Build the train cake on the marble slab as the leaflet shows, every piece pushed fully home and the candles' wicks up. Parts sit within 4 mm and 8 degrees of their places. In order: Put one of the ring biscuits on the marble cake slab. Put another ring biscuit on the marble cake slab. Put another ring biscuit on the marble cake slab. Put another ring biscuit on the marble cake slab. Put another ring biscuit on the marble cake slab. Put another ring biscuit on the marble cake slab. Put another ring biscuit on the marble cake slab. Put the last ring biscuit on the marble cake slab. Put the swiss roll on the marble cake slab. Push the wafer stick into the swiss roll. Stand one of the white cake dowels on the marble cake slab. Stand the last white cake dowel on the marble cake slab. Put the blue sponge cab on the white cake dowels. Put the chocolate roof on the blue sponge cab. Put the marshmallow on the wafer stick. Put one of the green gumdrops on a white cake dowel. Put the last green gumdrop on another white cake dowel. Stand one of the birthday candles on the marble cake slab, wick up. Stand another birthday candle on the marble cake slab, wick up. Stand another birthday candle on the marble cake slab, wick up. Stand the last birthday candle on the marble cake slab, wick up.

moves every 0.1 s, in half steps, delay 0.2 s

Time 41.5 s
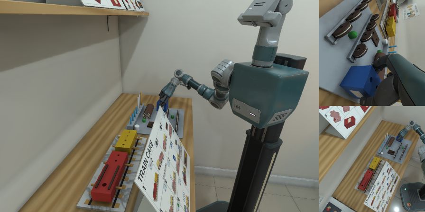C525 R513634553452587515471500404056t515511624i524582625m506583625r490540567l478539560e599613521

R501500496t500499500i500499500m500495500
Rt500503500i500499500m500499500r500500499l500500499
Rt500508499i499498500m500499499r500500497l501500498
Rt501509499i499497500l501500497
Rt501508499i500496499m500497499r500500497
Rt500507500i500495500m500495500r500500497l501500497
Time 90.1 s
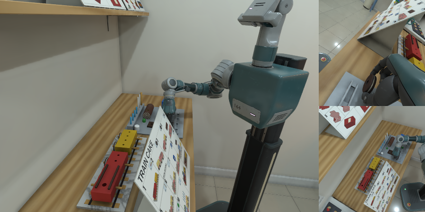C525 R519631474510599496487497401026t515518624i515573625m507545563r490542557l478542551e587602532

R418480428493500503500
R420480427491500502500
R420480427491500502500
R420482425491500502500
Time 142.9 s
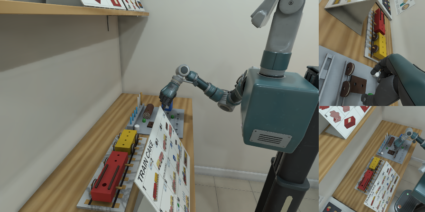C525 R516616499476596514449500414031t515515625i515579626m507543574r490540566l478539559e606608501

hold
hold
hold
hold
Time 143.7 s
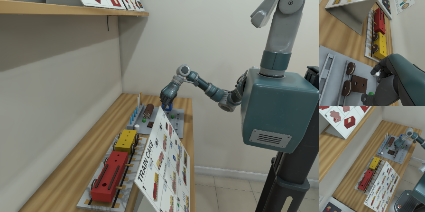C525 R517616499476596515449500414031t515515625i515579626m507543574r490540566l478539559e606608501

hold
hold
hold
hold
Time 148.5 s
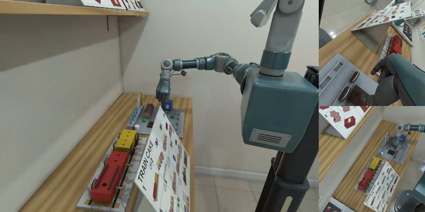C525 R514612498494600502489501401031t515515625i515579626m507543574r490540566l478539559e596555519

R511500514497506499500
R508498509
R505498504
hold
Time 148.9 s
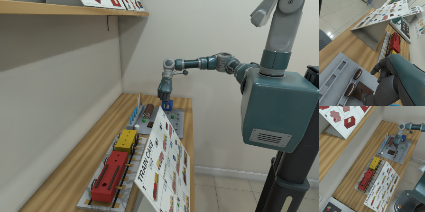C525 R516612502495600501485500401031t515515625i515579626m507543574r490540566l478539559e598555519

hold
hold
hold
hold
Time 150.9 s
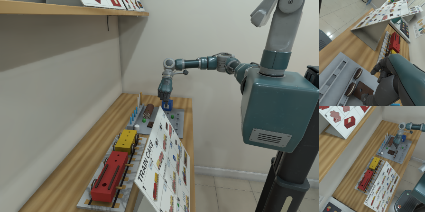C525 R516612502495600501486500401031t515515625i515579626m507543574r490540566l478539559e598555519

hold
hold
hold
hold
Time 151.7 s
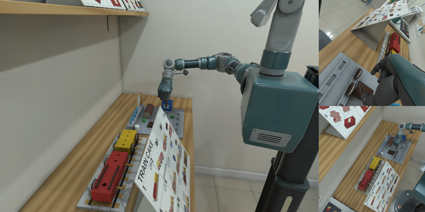C525 R516612502495600501486500401031t515515625i515579626m507543574r490540566l478539559e598555519

hold
hold
hold
hold
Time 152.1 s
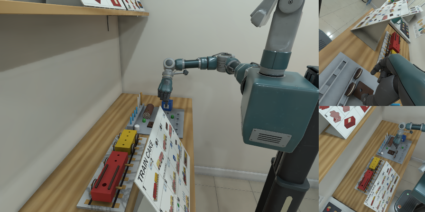C525 R516612502495600501486500401031t515515625i515579626m507543574r490540566l478539559e598555519

hold
hold
hold
hold
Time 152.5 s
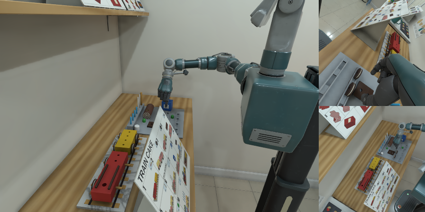C525 R516612502495600501486500401031t515515625i515579626m507543574r490540566l478539559e598555519

hold
hold
hold
hold
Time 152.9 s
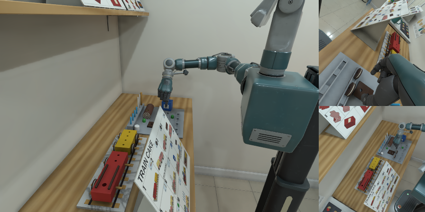C525 R516612502495600501486500401031t515515625i515579626m507543574r490540566l478539559e598555519

hold
hold
hold
hold
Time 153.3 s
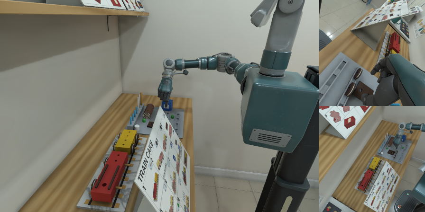C525 R516612502495600501486500401031t515515625i515579626m507543574r490540566l478539559e598555519

hold
hold
hold
hold
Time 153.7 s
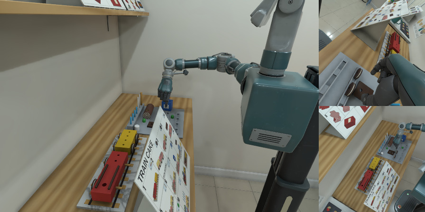C525 R516612502495600501486500401031t515515625i515579626m507543574r490540566l478539559e598555519

hold
hold
hold
hold
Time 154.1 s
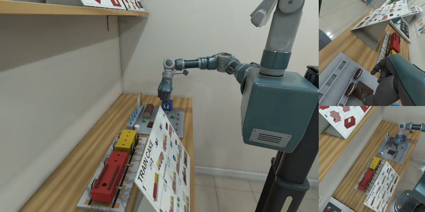C525 R516612502495600501486500401031t515515625i515579626m507543574r490540566l478539559e598555519

hold
hold
hold
hold
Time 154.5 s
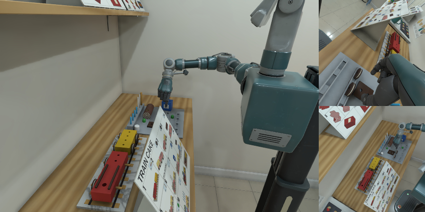C525 R516612502495600501486500401031t515515625i515579626m507543574r490540566l478539559e598555519

hold
hold
hold
hold
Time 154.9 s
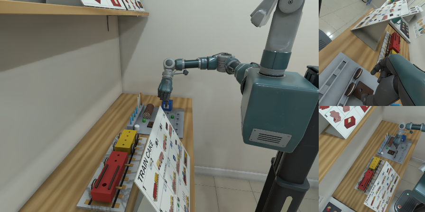C525 R516612502495600501486500401031t515515625i515579626m507543574r490540566l478539559e598555519

hold
hold
hold
hold
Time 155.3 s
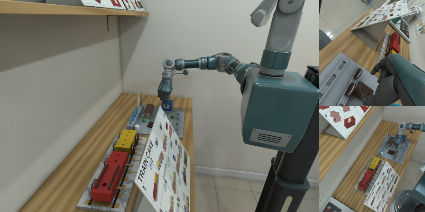C525 R516612502495600501486500401031t515515625i515579626m507543574r490540566l478539559e598555519

hold
hold
hold
hold
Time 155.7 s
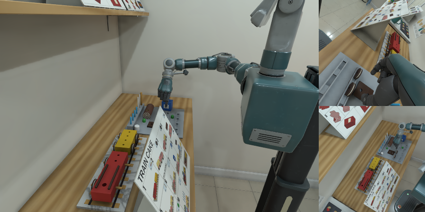C525 R516612502495600501486500401031t515515625i515579626m507543574r490540566l478539559e598555519

hold
hold
hold
hold
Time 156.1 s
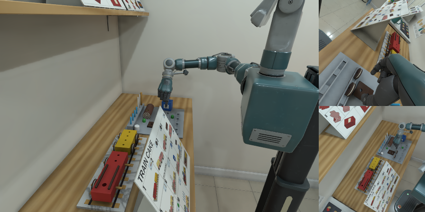C525 R516612502495600501486500401031t515515625i515579626m507543574r490540566l478539559e598555519

hold
hold
hold
hold
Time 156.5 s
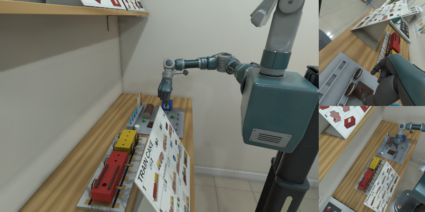C525 R516612502495600501486500401031t515515625i515579626m507543574r490540566l478539559e598555519

hold
hold
hold
hold
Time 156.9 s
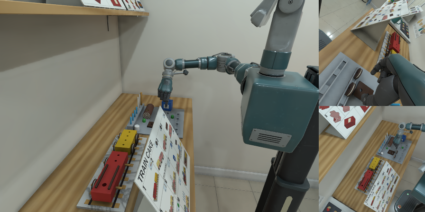C525 R516612502495600501486500401031t515515625i515579626m507543574r490540566l478539559e598555519

hold
hold
hold
hold
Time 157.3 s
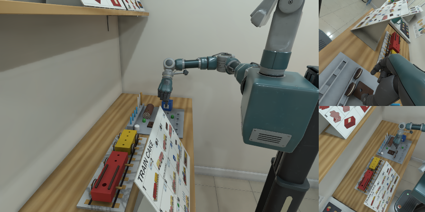C525 R516612502495600501486500401031t515515625i515579626m507543574r490540566l478539559e598555519

hold
hold
hold
hold
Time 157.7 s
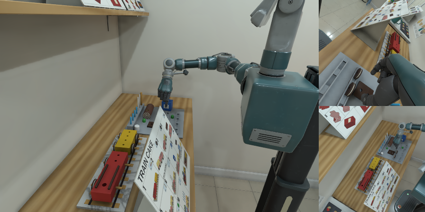C525 R516612502495600501486500401031t515515625i515579626m507543574r490540566l478539559e598555519

hold
hold
hold
hold
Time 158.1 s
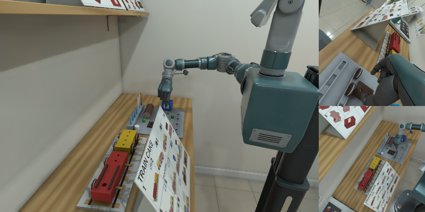C525 R516612502495600501486500401031t515515625i515579626m507543574r490540566l478539559e598555519

hold
hold
hold
hold
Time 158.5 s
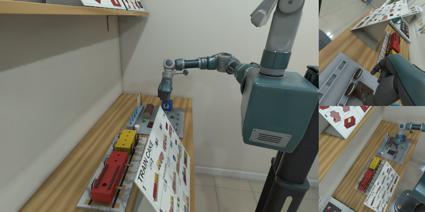C525 R516612502495600501486500401031t515515625i515579626m507543574r490540566l478539559e598555519

hold
hold
hold
hold
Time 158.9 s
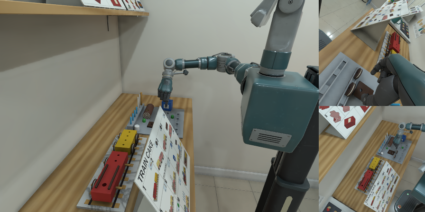C525 R516612502495600501486500401031t515515625i515579626m507543574r490540566l478539559e598555519

hold
hold
hold
hold
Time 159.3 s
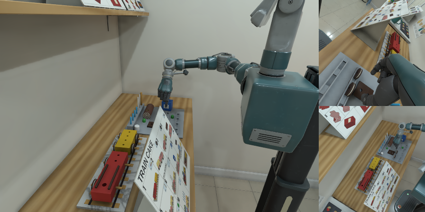C525 R516612502495600501486500401031t515515625i515579626m507543574r490540566l478539559e598555519

hold
hold
hold
hold
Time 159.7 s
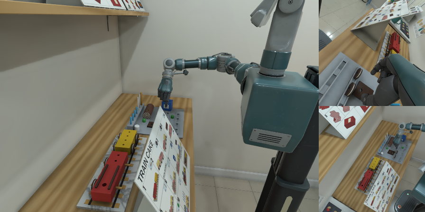C525 R516612502495600501486500401031t515515625i515579626m507543574r490540566l478539559e598555519

hold
hold
hold
hold
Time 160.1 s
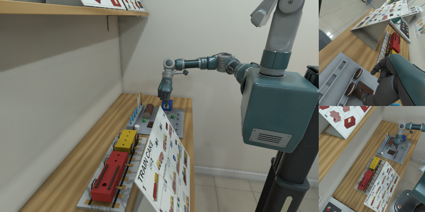C525 R516612502495600501486500401031t515515625i515579626m507543574r490540566l478539559e598555519

hold
hold
hold
hold
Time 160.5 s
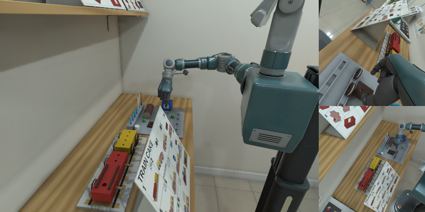C525 R516612502495600501486500401031t515515625i515579626m507543574r490540566l478539559e598555519

hold
hold
Re498492501
R501500497e497484499
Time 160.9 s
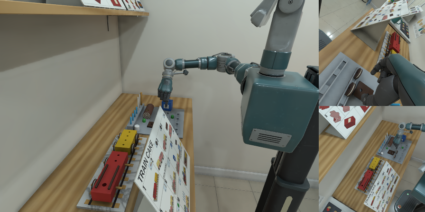C525 R516612502495600501486500401031t515515625i515579626m507543574r490540566l478539559e598555519

R501500497e497478499
Re496476498
R503500498500502500500e497474499
Re494470499
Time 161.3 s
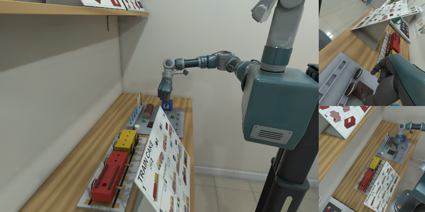C525 R516612502495600501486500401031t515515625i515579626m507543574r490540566l478539559e598551519

Re494472499
R501500497e490470499
Re490472499
R501498497e492474498
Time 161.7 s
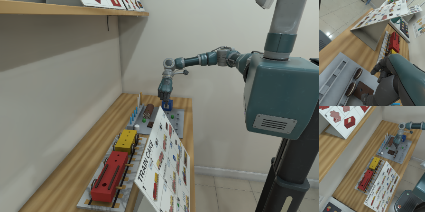C525 R516612502495600500485500401031t515515625i515579626m507543574r490540566l478539559e597545519

Re492476498
hold
R502498496e494486499
hold
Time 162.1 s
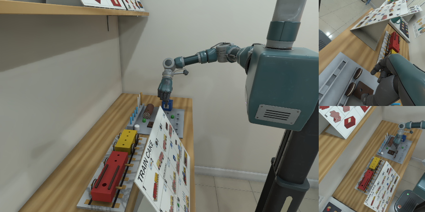C525 R516612502495600500485500401031t515515625i515579626m507543574r490540566l478539559e595540519

hold
hold
hold
hold
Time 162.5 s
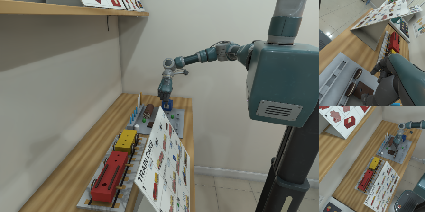C525 R516612502495600500485500401031t515515625i515579626m507543574r490540566l478539559e595539519

R501520497
R501546497
R502572496502498499500
R501580497
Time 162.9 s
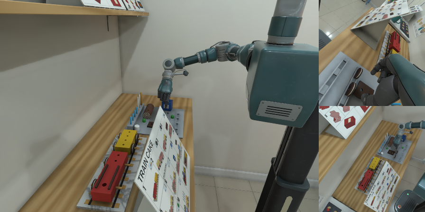C525 R516616502495600500485500401031t515515625i515579626m507543574r490540566l478539559e594541518

R501574497e474528493
R501556497e480520494
R502530496
hold
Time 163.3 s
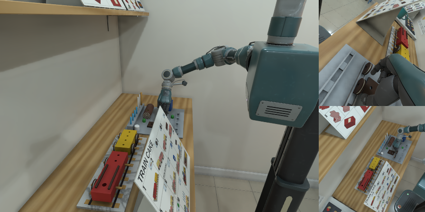C525 R516631502495600501486500401031t515515625i515579626m507543574r490540566l478539559e590546517

hold
hold
hold
hold
R500516496
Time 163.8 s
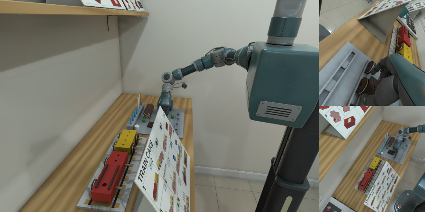C525 R516632502495600501486500401031t515515625i515579626m507543574r490540566l478539559e589546517

R500534496
R500544496
R501538497501500502500
R501524497
hold
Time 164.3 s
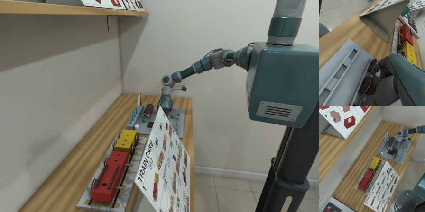C525 R516639501495600501486500401031t515515625i515579626m507543574r490540566l478539559e587550516

hold
Rt500503500i500497500
Rt500505500i500495500
Rt500505500i500495500
Rt500501500i500498500
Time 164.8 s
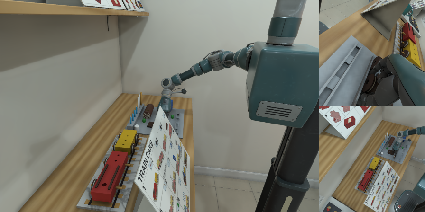C525 R516641501494600501486501401029t515516625i515577626m507543574r490540566l478539559e587551516

Rt501504499i501495499
Rt501508498i501491498m500500498r500500498l501500498
Rt501512498i501488498m500500497r500500497
Rm500500497r500500497l501501497
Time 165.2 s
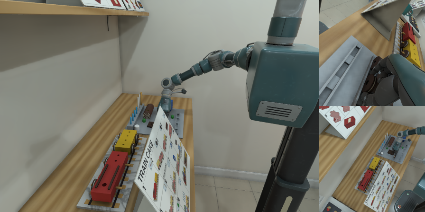C525 R516641501494600501486501401026t515518624i515574625m507543574r490540565l479539559e587551516

Rt500512498m500500497r500500497
Rm500500497r500500497l501500498
Rm500500497r500500497l500500498
hold
R502488496m500500497r500500497l500500498
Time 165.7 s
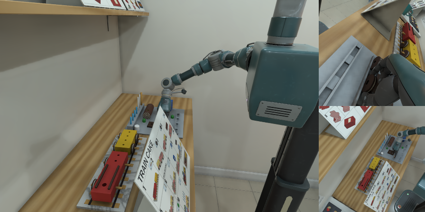C525 R516641501494600501486501401025t515519624i515574625m507543568r490540561l479540555e587551516

R502468496
R495454492502508499500m500500497r500501498l500501498
R484454482503522498500e512474507
R470460467503536498500e506474506
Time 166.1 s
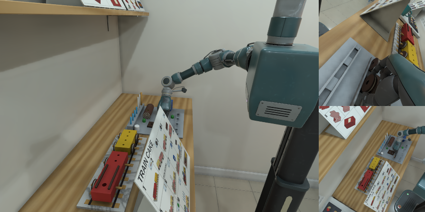C525 R515636501495600502484501401025t515519624i515574625m507543565r491540558l479540553e589549517

R459466458506548498500m500501499r499501499l500501499
R450470451508552497500
R447472446508554497500
R447472443507554496500m500501499r500502499
